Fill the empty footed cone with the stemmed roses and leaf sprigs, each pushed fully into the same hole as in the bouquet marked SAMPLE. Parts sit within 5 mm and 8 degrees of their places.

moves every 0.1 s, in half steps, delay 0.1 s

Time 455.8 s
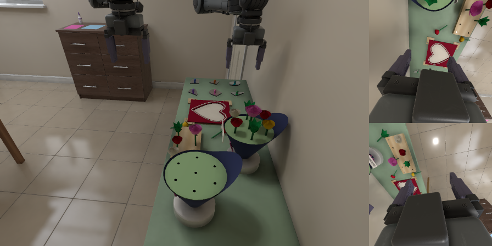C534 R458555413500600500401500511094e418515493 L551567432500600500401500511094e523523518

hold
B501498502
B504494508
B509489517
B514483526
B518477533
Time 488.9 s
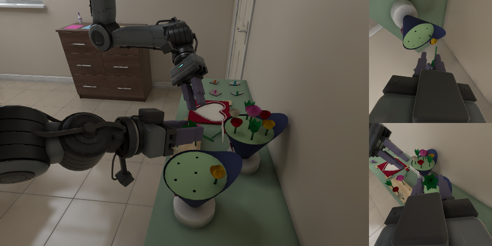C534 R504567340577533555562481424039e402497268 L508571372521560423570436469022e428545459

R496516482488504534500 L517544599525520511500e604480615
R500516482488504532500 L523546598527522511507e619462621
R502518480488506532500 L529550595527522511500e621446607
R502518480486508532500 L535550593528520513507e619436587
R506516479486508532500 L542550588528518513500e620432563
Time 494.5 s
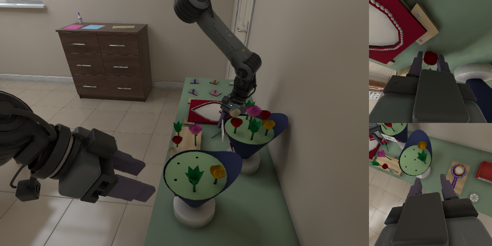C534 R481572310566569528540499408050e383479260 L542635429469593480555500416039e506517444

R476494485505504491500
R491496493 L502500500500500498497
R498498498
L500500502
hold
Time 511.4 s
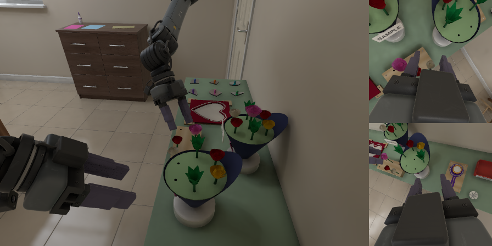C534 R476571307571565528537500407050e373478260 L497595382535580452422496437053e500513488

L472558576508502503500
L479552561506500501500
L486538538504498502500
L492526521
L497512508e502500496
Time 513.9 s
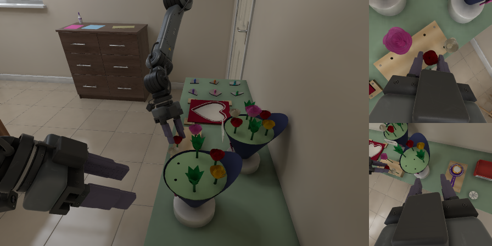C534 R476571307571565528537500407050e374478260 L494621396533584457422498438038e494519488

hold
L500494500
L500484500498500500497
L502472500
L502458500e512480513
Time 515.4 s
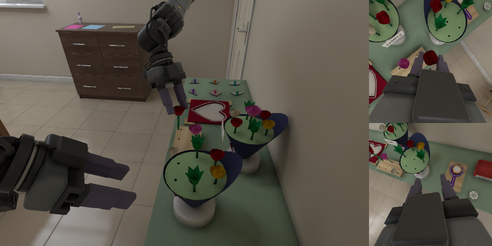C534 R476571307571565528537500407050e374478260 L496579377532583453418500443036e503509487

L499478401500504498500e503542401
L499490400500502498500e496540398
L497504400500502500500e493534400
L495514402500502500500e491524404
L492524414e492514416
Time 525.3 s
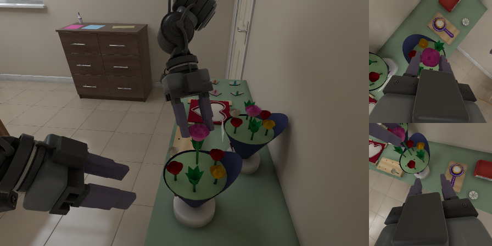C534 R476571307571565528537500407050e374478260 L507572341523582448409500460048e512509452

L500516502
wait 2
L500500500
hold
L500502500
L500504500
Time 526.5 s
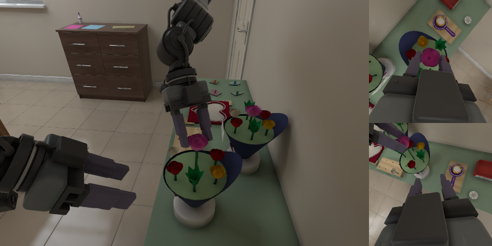C534 R476571306571565528537500407050e374478260 L507577341523582447409500459048e510512453

L500526500
L500526500
L500522500
L500514500
L500508500500500500511
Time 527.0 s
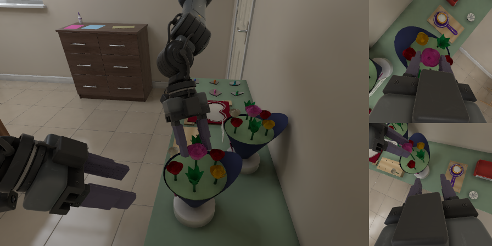C534 R476571306571565528537500407050e374478260 L507584340523582447409500459048e509514453

hold
L498502502
hold
hold
hold
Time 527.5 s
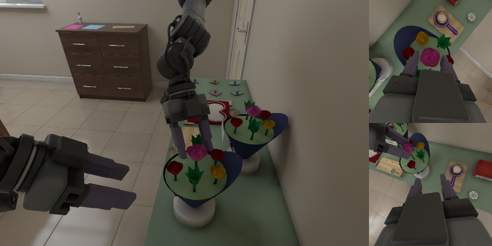C534 R476571307571565528537500407050e374478260 L507585341523582447409500459059e509514453

hold
hold
hold
L500492500
L498484504
L495470511e511488511
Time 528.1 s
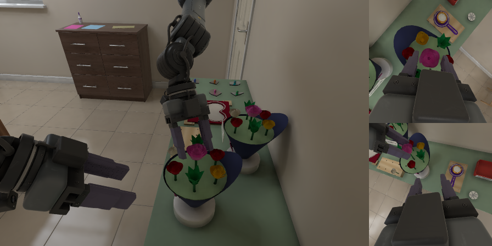C534 R476571306571565528537500407050e374478260 L506584341523582447409499459059e509514453

L490462519500502500500
L482464536498502500500
L468474554498504500497
L458496571498504500500
L455518580496504498500
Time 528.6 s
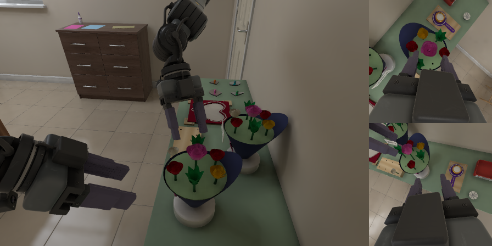C534 R476571306571565528537500407050e374478260 L502576349522581446408499461059e510511461

L453538582496500498500e480496585
L457548581496496498496e476496573
L462556575498492498500
L466566574500486498500
L474574567500480498500
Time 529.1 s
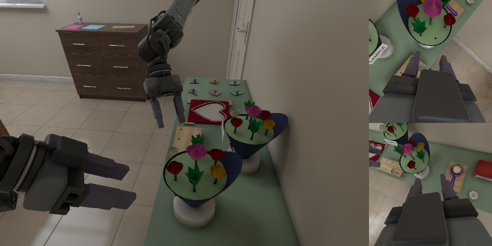C534 R476571307571565528537500407050e374478260 L490586370524580444409499459052e504511481

L483580560502476496500
L491578547502476496500
L498570534502478498500e474534485
L502550518502484498500e484524482
L505530507500490498500e488516487
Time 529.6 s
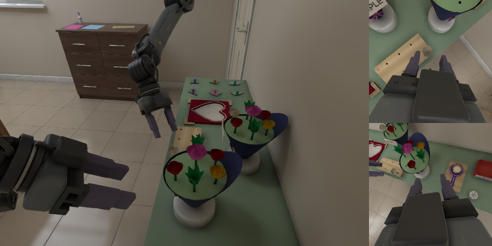C534 R476571307571565528537500407050e374478260 L485607386536580452419502442052e495520484

L502516502
hold
hold
hold
L504506496
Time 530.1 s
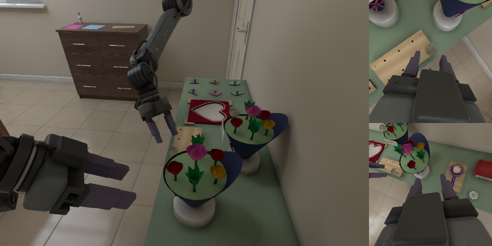C534 R476571306571565528537500407050e374478260 L486611386539579453421502438052e493522482

L507514491
L510524485500498502500
L514534482500498502497
L516534480
L514528482
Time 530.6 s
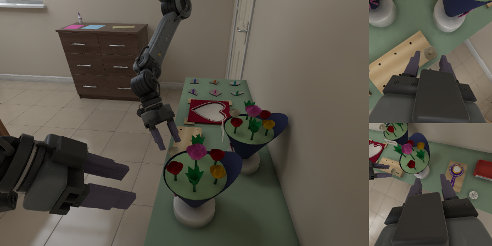C534 R476571306571565528537500407050e374478260 L489617383539580454422502437052e492524479

L511518491
L506510495500500500497
hold
L500500500500500500497
L500500500
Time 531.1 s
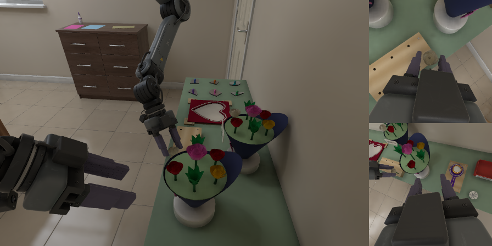C534 R476571306571565528537500407050e374478260 L491621381539580454422502437043e492526476

L500500500500500500497
hold
L500500500500500500497
hold
L500500502500500500497
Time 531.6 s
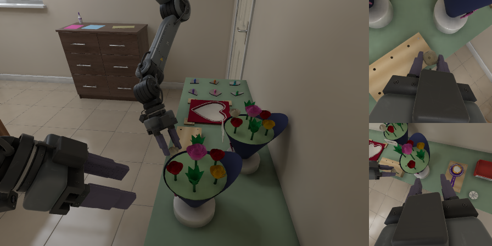C534 R476571306571565528537500407050e374478260 L491621381539580454422502437037e491526476

hold
L500494500
L498486500
L498472502e513488507
L498458500
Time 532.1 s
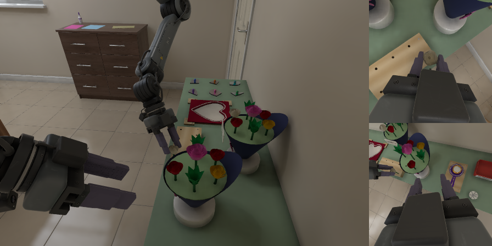C534 R476571306571565528537500407050e374478260 L490619381539580454422502437036e492526477

L500444500
L500432500500500502500
L502420496502498504500
L505412491502496504500e520472518
L506410479502496504500
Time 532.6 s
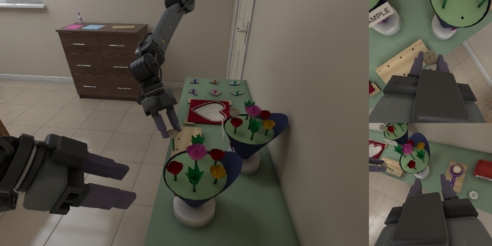C534 R476571307571565528537500407050e374478260 L490600381538581455423501437036e496520483

L510414467502496504500
L512426450502494504500
L517442434500494502500
L517462420500494500500
L514482414500494500500
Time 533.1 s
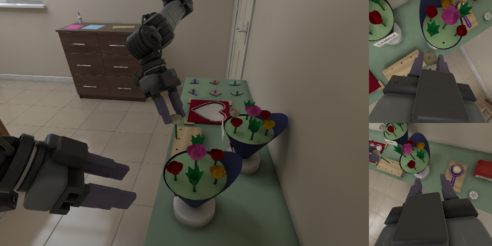C534 R476571307571565528537500407050e374478260 L494580368538582458426500433036e494523480

L507500419
L504510431500498500500
L503512453
L501512474
L499508490
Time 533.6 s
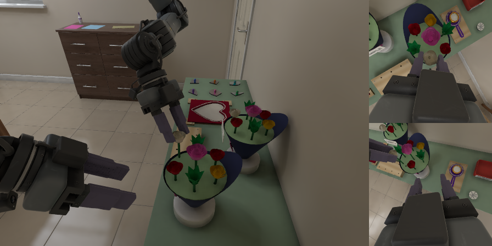C534 R476571306571565528537500407050e374478260 L496581350539582459428500431036e489532462

L500502496
hold
L500500500
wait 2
L500502500
L500504500
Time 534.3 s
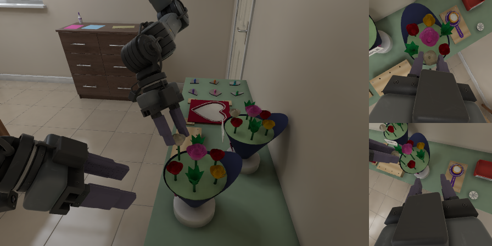C534 R476571306571565528537500407050e374478260 L496582349539582459428500431036e490532460

L498508500
L498514500500500502500
L498518500
L500522502e511492495
L500524502
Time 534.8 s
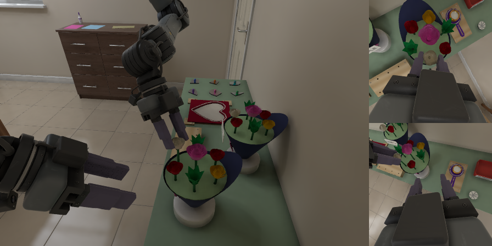C534 R476571306571565528537500407050e374478260 L495585349538583459428499431036e490531460

L500526500
L500526500
L500520500
L500514500
L500508500500500500511
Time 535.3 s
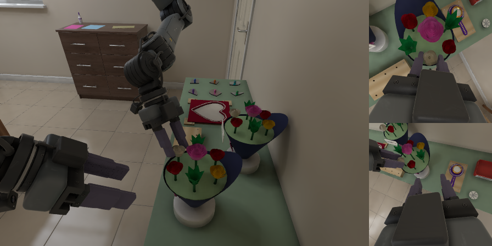C534 R476571306571565528537500407050e374478260 L496592349538583459428499431036e493530459

hold
L498502500
L498500500
hold
hold
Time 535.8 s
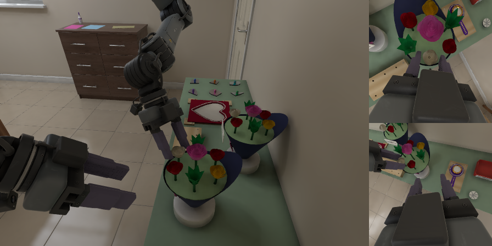C534 R476571306571565528537500407050e374478260 L495592349538583459428499431047e493530458

hold
L500500500
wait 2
L500494502
L498484502
L493472507
L489460511
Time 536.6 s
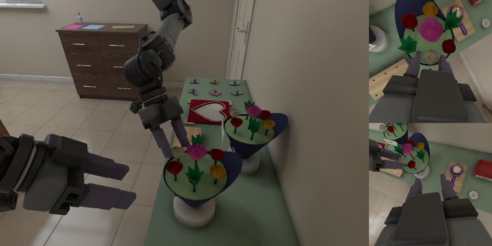C534 R476571306571565528537500407050e374478260 L495590349538583459428499431047e493530459

L480448518
L471442526
L467444530
L467452530
L476468523
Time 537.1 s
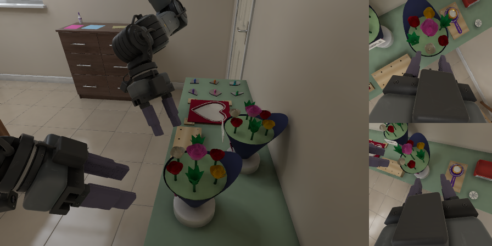C534 R476571306571565528537500407050e374478260 L489576355538583459428499431047e488532465

L485482512
L494490505
hold
hold
hold
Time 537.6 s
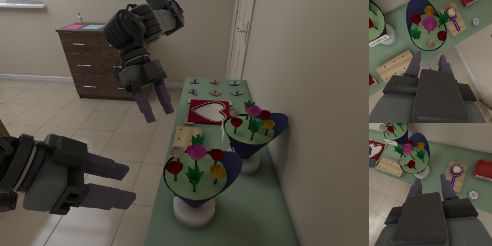C534 R476571306571565528537500407050e374478260 L485571358538583459428499431047e486533468

hold
hold
hold
hold
hold
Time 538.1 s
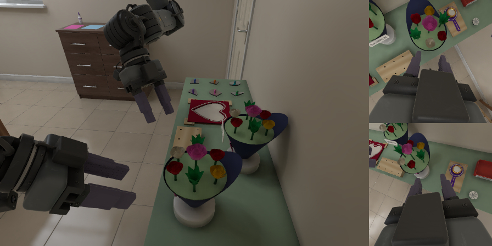C534 R476571306571565528537500407050e374478260 L485571358538583459428499431047e486533468

hold
hold
hold
hold
hold
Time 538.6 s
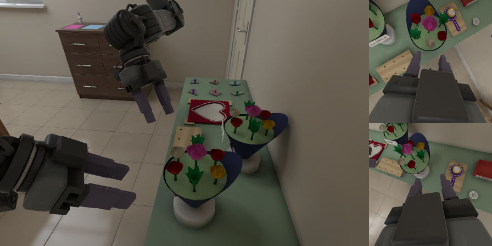C534 R476571306571565528537500407050e374478260 L485571358538583459428499431047e486533468

done
